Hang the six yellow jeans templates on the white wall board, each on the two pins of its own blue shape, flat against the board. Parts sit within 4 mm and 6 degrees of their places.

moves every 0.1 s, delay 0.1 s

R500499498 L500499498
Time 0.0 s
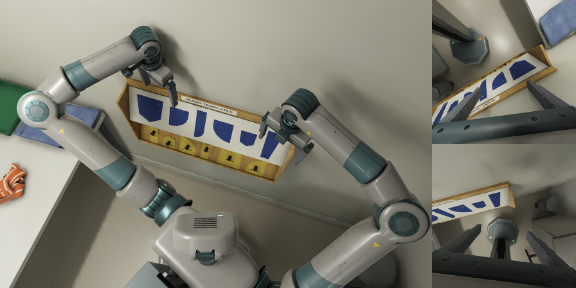C567 R555729343500600500575500434128e611679281 L455738401500600500424500566128e384684355

B500500503
B500500512
B500500525
B500500537
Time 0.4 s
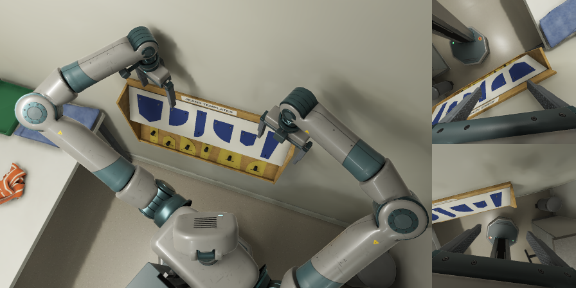C567 R554729345500600500577500436128e610679282 L452738400500600500423500564128e383684354

B500500547
B500500556
B500500565
B500500571
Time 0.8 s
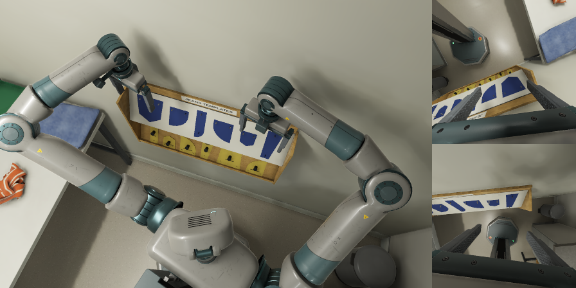C567 R539729353500600500586500448128e605678298 L430738393500600500414500551128e370684338

B500500575
B500500578
B500500579
B500500576
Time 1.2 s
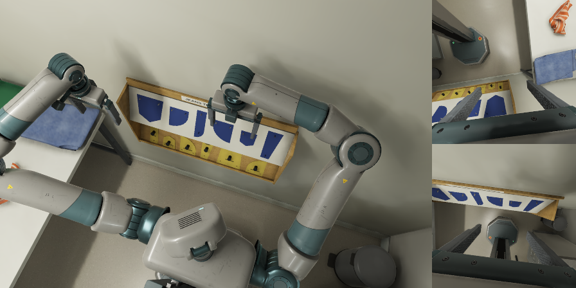C567 R515729362500600500595500469128e592679323 L400738376500600500405500531128e355684310

B500500572
B500500566
B500500559
B500500550
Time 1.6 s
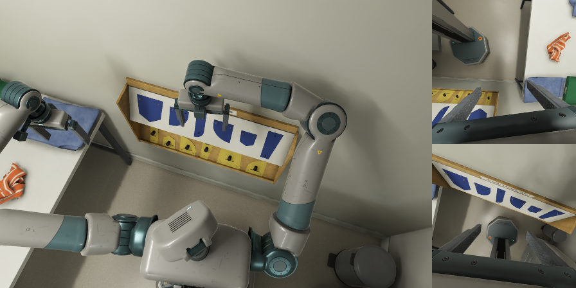C567 R492729364500600500599500490128e575679343 L376738354500600500401500510128e346684279

B500500540
B500500528
B500500515
hold
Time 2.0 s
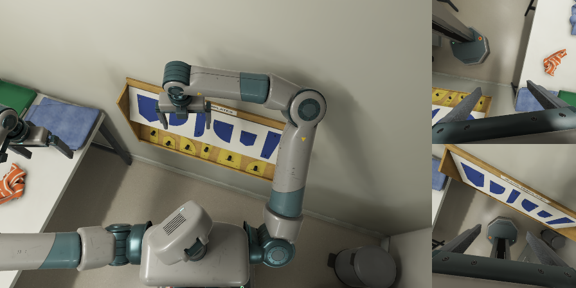C567 R480729364500600500600500500128e563679353 L366738341500600500400500499128e344684261

hold
hold
hold
hold
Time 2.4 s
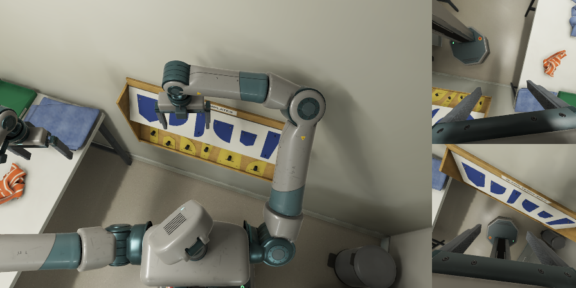C567 R480729364500600500600500501128e563679354 L366738341500600500400500499128e344684260

R501498499 L501498499
R502495499e499497501 L501495499e500496502
R502491499e499492501 L502490499e500491502
R502485499e499486501 L502485498e499486502
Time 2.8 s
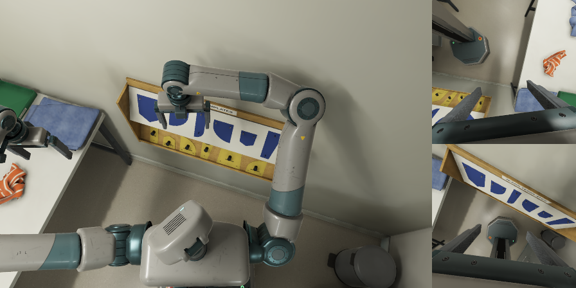C567 R480728364500600500600500501128e563678354 L366737341500600500400500499128e344684260

R501480498e499481501 L502480498e499481502
R501475498e498477501 L501475498e500476502
R501471498e498474500 L501470499e501473502
R501468499e497474500 L501467499e502471502
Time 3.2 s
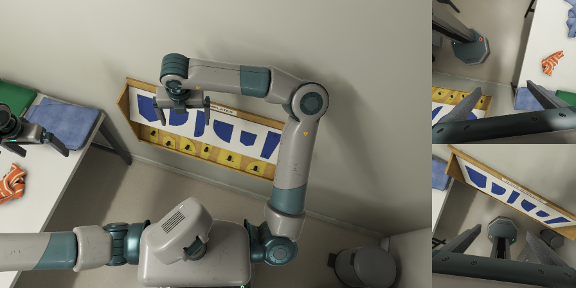C567 R480721364500600500600500501128e563672354 L366730341500600500400500499128e344678260

R502470499e498474500 L501470499e501473502
R501471499e498475500 L501471499e501473502
R501475499e499476501 L501474499e500475502
R501475499e498476501 L501474499e500475502
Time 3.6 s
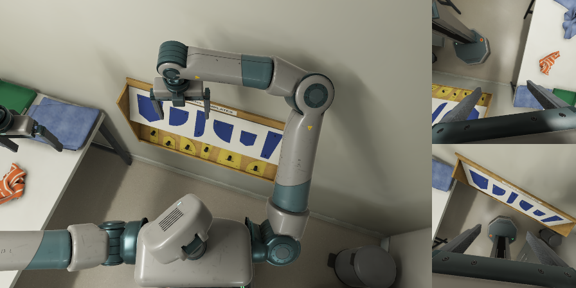C567 R480710364500600500600500501128e562662353 L366719341500600500400500499128e345668260

R501476499e499477501 L502476498e499476502
R502474499e499476501 L502475498e499476502
R502475499e499476501 L502475498e499476502
R502474499e499476501 L501473499e500475502
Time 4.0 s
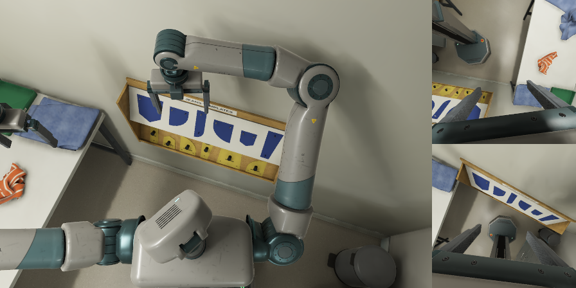C567 R480701364500600500600500501128e562653353 L366711341500600500400500499128e345659260

R501475498e498476501 L501474499e500475502
R501475498e498476501 L501475499e500475502
R501475498e498476501 L501474499e500475502
R501475499e498476501 L501475498e499476502
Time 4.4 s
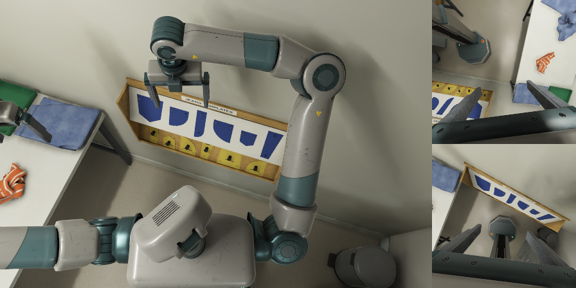C567 R480693364500600500600500501128e562644353 L366702341500600500400500499128e345650260

R501474499e498476501 L502474498e500475502
R502474499e498476501 L502474498e500475502
R502474499e499476501 L502473499e500475502
R502475499e499476501 L501474499e499475502
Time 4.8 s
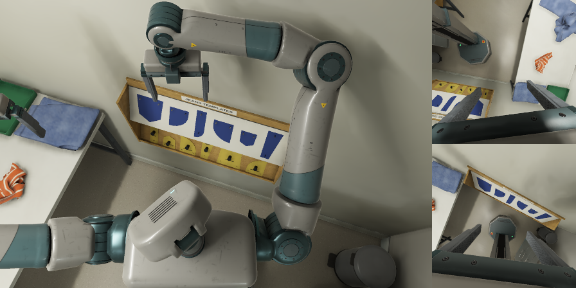C567 R480684364500600500600500501128e562635353 L366693341500600500400500499128e345641260

R501474498e498476501 L501474499e499475502
R501474498e498476501 L501474499e500475502
R501475498e498477501 L501475499e500476502
R502476499e499477501 L502475498e500476502
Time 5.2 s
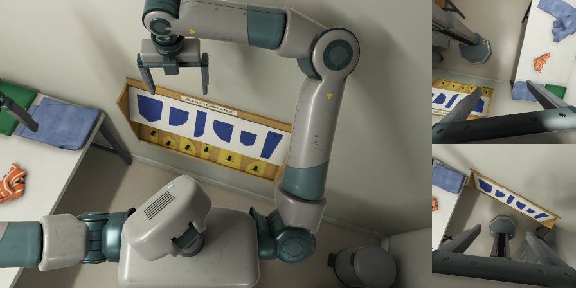C567 R480675364500600500600500501128e562627353 L366684341500600500400500499128e345632260

R502476499e499477501 L502475498e499476502
R502477499e499477502 L502476498e499476502
R501480498e499478503 L501480499e498478502
R501485498e499483503 L501485499e498483502
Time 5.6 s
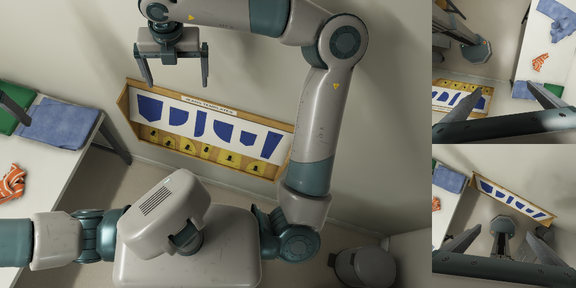C567 R480666364500600500600500501128e563618353 L366675341500600500400500499128e344623260

R501491498e499490502 L501491499e498490502
R502496499
hold
hold
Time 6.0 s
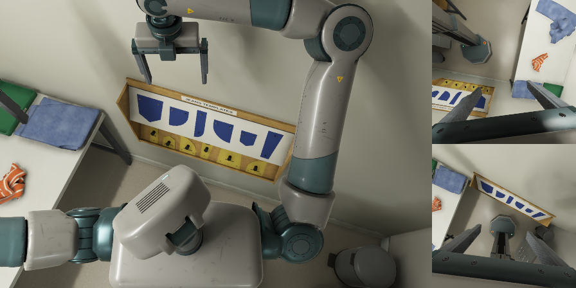C567 R480664364500600500600500501128e563613354 L366673341500600500400500499128e344619260

hold
hold
L502510503501503500500
L502526510502507501500
L504549520503513500500
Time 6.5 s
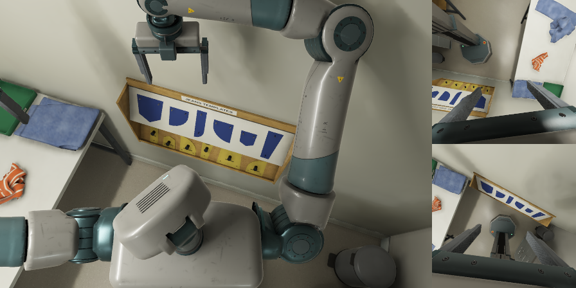C567 R480664364500600500600500501128e563613354 L366675342500600501400500501128e344619260

L506567527504517500500
L508578530505519499500
L511581529507519498500
L514579526508518496500
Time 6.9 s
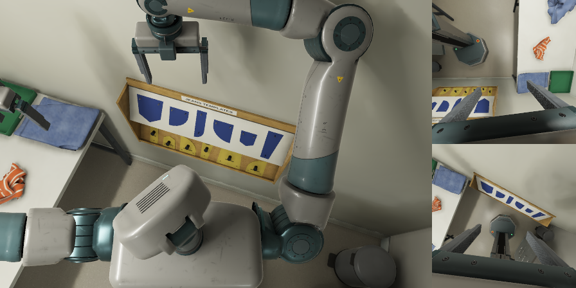C567 R480664364500600500600500501128e563613354 L368699352501600505402500521128e336630268

L517576523508517495500
L519572519508515494500
L521570517509513494500
L522567514510511493500
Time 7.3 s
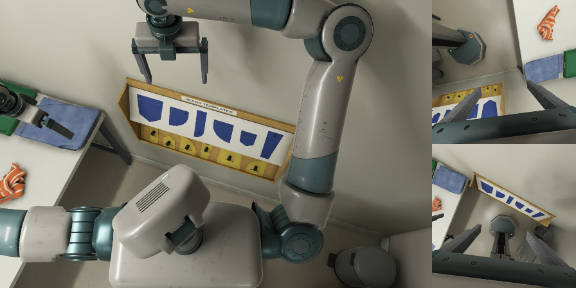C567 R480664364500600500600500501128e563613354 L373727360509599513409503541128e328649276

L524565511510509493500e489558504
L526561508510507492500e492550500
L528558505511506492500e496538500
L529555502512504492500e498529499
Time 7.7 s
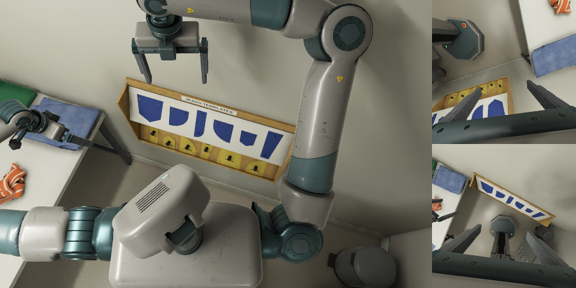C567 R480664364500600500600500501128e563613354 L382750365520595522414506551128e324669278

L531552499512503493500e498523500
L533549495513501493500e499520501
L534546492514500492500e499523499
L534541489514498492500
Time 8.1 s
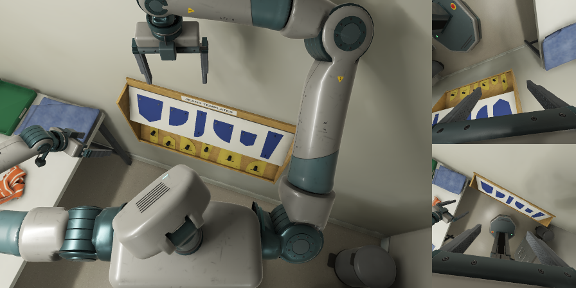C567 R480664364500600500600500501128e563613354 L392770364529589535416506555128e323678278

L533535488514497493500
L533530486513496494500
L532526485513496494500e503545484
L532524484514495494500e507555474
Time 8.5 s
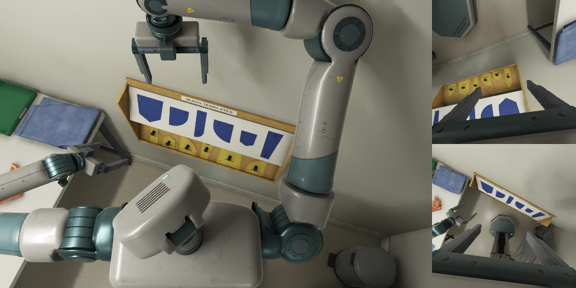C567 R480663364500600500600500501128e563613354 L404783360535579550415504552128e323690277

L533523481515494494500e515569458
L536523479517492494500e525582442
L537520476517490494500e537585430
L536518475517489495500e547579426
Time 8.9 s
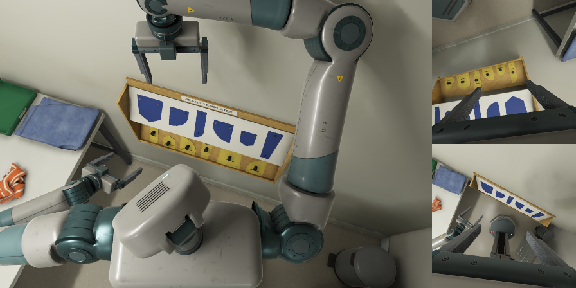C567 R480664364500600500600500501128e563613354 L416792354536565566411502546128e328713263

L532513477515490496500e550564430
L526509480513492497500e550549438
L518505486509494498500e540532453
L511503491506496499500e528520469
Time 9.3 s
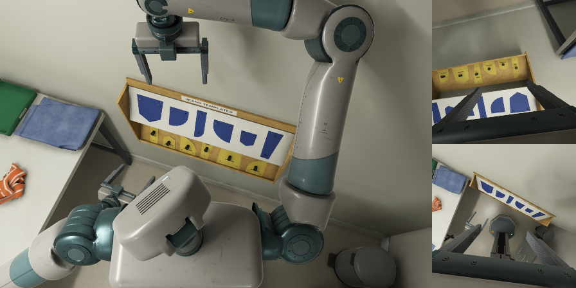C567 R480663364500600500600500501128e563613354 L427797346531550581407500535128e345737238

L506501496503498499500
hold
hold
hold
